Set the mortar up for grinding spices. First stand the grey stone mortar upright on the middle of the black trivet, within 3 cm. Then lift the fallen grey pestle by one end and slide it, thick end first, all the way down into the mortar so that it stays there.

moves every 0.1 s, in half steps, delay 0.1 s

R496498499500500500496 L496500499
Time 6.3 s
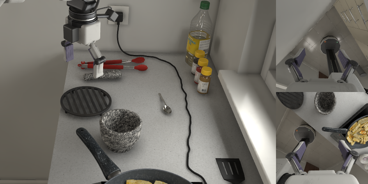C533 R476626468500600500575500434096e422561411 L355629608500600500575500434096e304552551

R499508506
R505526517500502498488
R514550532497504496500 L498498500
R520570543495506497491
R521582551495506495500
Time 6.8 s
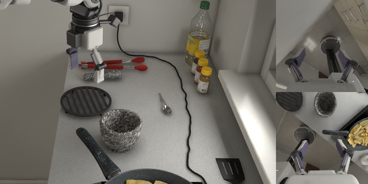C533 R478633472501600499574499433081e424561415 L355629608500600500575500434096e305552551

R524586555497506494493
R522586555497506494500
R523586553499508494494
R524586555499506494500
R524586557499506494493
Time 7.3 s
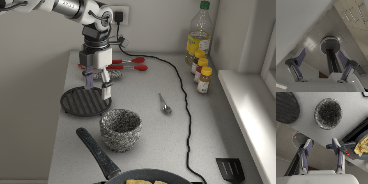C533 R485655486504600495570493429062e432566435 L355629608500600500575500434096e305552551

R524580555499506494500
R521572551497506494495
R517554542
R511538531499504496500
R507520517
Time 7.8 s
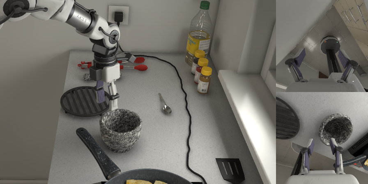C533 R491673498506599491567489426050e437576456 L355630608500600500575500434096e305552551

hold
hold
hold
R496498501
hold
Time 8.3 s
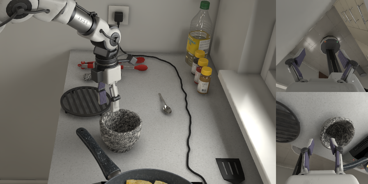C533 R491675499507599492566489425050e438578459 L355629608500600500575500434096e304552551

hold
R496496499
R494494499
hold
hold
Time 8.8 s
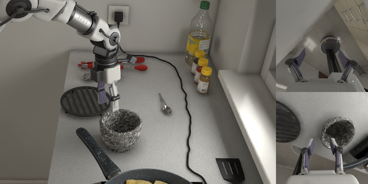C533 R491675500507599492566489425050e438578459 L355629608500600500575500434096e304552551

hold
R500522498
R502544498500500500496
R503558495
R506556497
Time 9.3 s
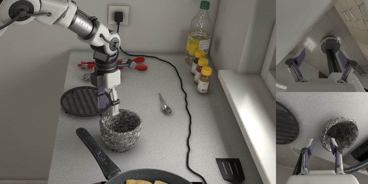C533 R491680500507599492566489425047e439580460 L355629608500600500575500434096e304552551

R503546495
R499532496
R497516496
hold
hold
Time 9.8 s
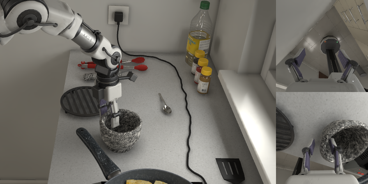C533 R492690499507599492566489425046e442586462 L355629608500600500575500434096e304552551

R496496501500500498460
R496498501500500498460
R496498499500500500460
R498498498500500500469
hold
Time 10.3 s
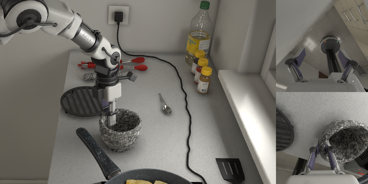C533 R492689499508599492566489425014e442585462 L355629608500600500575500434096e304552551

hold
hold
hold
R496476501498504498500
R493454505498506498500
R483432529498512498500
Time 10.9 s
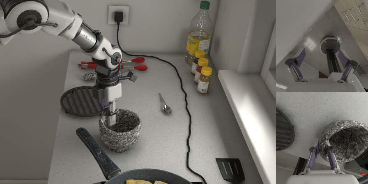C533 R492689499506600493565491424014e442585461 L355630608500600500575500434096e304552551

R467426556497516494500
R451436583497518494500
R445462597497518494500
R444482601497516496500
R446492600497516496500
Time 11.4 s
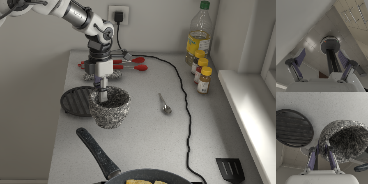C533 R483678516505600492553490416014e433580472 L355629608500600500575500434096e304552551

R446490599497516496500
R444488599495516497500
R444486599497516496500 L491498497
R443490597497516496500
R450502586497514496500
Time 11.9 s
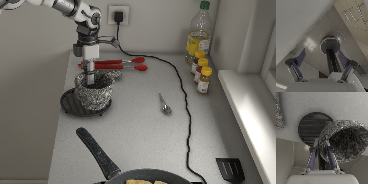C533 R471678540503600491540490409014e423585491 L355629608500600500575500434096e304552550

R460512566497512496500
R478518538497510496500
R488520514
R496516501496504499500
R497510496
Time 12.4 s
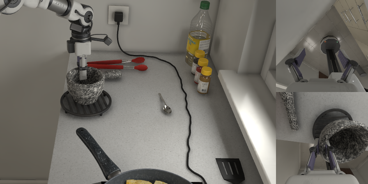C533 R465684552503600491532491406014e418593501 L355630608500600500575500434096e304552550

hold
R495496497
hold
R497496496498500498500
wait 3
R498490498500500500500
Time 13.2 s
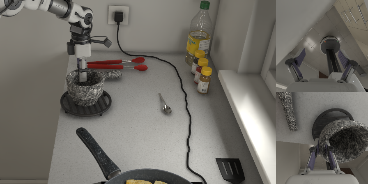C533 R465685552503599490532490406014e418595502 L355630608500600500575500434096e304552551

hold
hold
hold
R496488499500500500500
hold
R497490496
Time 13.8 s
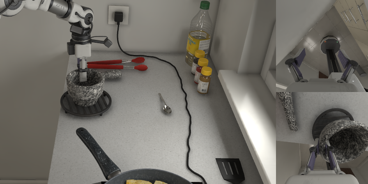C533 R465685552503600491531491405014e418595502 L355630608500600500575500434096e304552551

hold
hold
R497500496498500498530
hold
hold
hold
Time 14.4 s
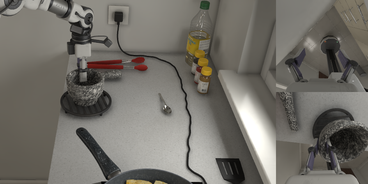C533 R465684552503600492531491405030e418595502 L355629608500600500575500434096e304552551

hold
hold
hold
hold
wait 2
R499498496498498498500
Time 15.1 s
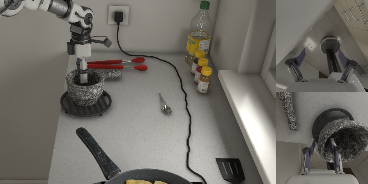C533 R465685552503600491531490405044e418595502 L355630608500600500575500434096e304552551

R499498494496498499500
hold
hold
hold
R498480500
R496458503502502498500
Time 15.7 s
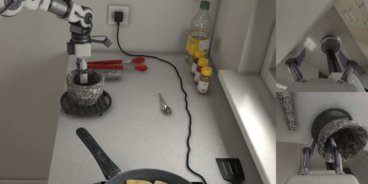C533 R465685552504599489532488406044e418595502 L355630608500600500575500434096e304552551

R496430513507502493500
R496420523512504488503
R501436551519506481500
R505472574522508476500
R511520585522508476500
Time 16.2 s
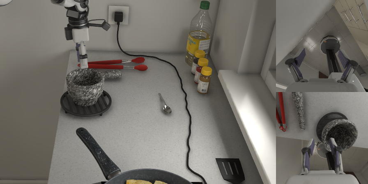C533 R465670557511599496528493404047e413587501 L355629608500600500575500434096e304552551

R514556581521506478500
R513574565517506483500
R511572551516504485503
R508556533512504488500
R505538519510502490500
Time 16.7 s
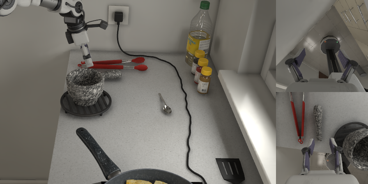C533 R468682576528596510523504403049e411600509 L355630608500600500575500434096e304552551

R501520508
R498508502
hold
hold
hold
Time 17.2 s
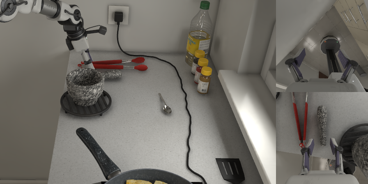C533 R469687579532594514522507403050e411604511 L355630608500600500575500434096e304552551

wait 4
R501500496
hold
R499498496
hold
hold
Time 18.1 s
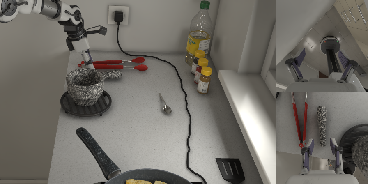C533 R469687579532594514522507403050e411604511 L355630608500600500575500434096e304552551

hold
R504520497500500500497
R510540498500498500500
R512552500
R513548502
R510538500
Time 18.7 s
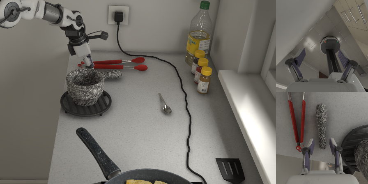C533 R470694579532594514523507403047e413610511 L355630608500600500575500434096e304552551

R508528499
R504514497
hold
hold
R498498498500500500460
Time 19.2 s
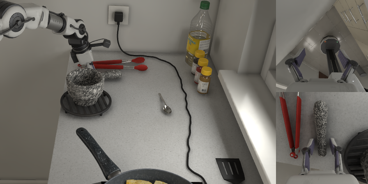C533 R472700580532594514523507403047e415616512 L355630608500600500575500434096e304552551

R498498498500500500460
R498498498500500500460
R499498496500500500468
hold
hold
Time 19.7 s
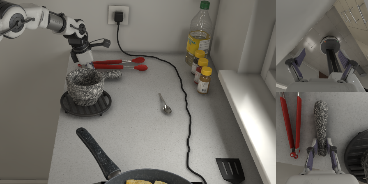C533 R472700580532594514523506403026e415616512 L355630608500600500575500434096e304552551

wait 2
R497478494
R494456491501500504500
R489432486502502514500
R486420478502506526500
R483412474502508534500
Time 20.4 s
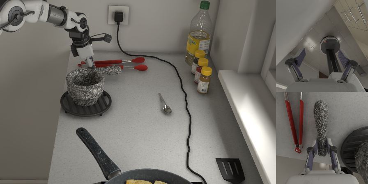C533 R471692578526596514521509403026e415611511 L355630608500600500575500434096e304552551

R483410474502510536500
R483410474502510538500
R485412472502510538500
R483412470502508538500
R482416468502508538500
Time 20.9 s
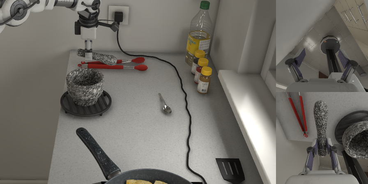C533 R468671573496599515509515402026e420603504 L355630608500600500575500434096e304552551

R484420464502510538500
R483428458502510538500
R484436452503510540500
R483444446503510540500
R484452440502510538500
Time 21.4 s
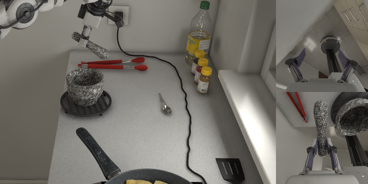C533 R464654564465592519495518402026e427601497 L355630608500600500575500434096e304552551

R483460434500508538500
R484466428500508538500
R485474425500508538500
R487482425502510536500
R488490429501508532500
